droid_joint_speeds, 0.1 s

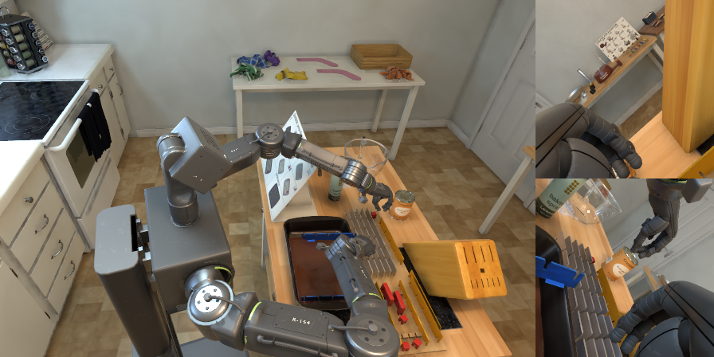R joints 102 42 -112 118 37 -49 67, 546 -73 1051, 30 0 -95, 81 53 25, 15, tips 12 26 104, 20 53 106, 5 53 105, -8 34 55, -18 33 50. L joints 100 21 -109 69 67 -42 53, 712 66 1077, 19 -4 -98, -95 22 -20, 6, tips 12 -30 104, 20 -48 105, 5 -49 105, -8 -34 56, -18 -33 50. Torso joints 778. Base. Camera 41 -575 1894, 27 72 -64, 94 -33 3

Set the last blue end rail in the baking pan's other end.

[-0.10, -0.61, 0.03, -0.30, -0.10, 0.24, -0.24, 0.81, 0.000, 0.000, 0.000, 0.000, 0.000, 0.000, 0.000, 0.000, 0.000, 0.000, 0.000, 0.000, 0.000, 0.000, 0.000, -0.01, 0.01, -0.01, 0.02, -0.04, 0.01, 0.04, 0.92, 0.000, 0.000, 0.000, 0.000, 0.000, 0.000, 0.000, 0.000, 0.000, 0.000, 0.000, 0.000, 0.000, 0.000, 0.000, 0.013, 0.000, 0.000, 0.00]
